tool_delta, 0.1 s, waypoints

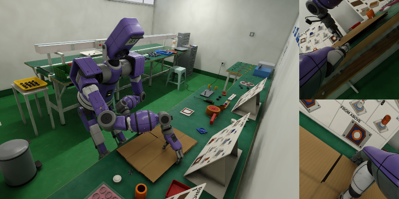R 182 701 706, -11 99 9, 76 14 -64, 93, tips 15 -6 124, 21 104 123, 4 102 125, -13 102 121. L -51 765 934, 25 93 -26, -64 36 67, 29, tips 55 -103 75, 27 -144 97, 4 -151 104, -18 -147 96. Base. Camera 1522, 4 46 89, 100 -8 0

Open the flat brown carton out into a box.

R502498503502501498489t500500500i501493502m500495502r500498501 L496484506498500500501t501500500i500500500m500499499r500502502 B500500500
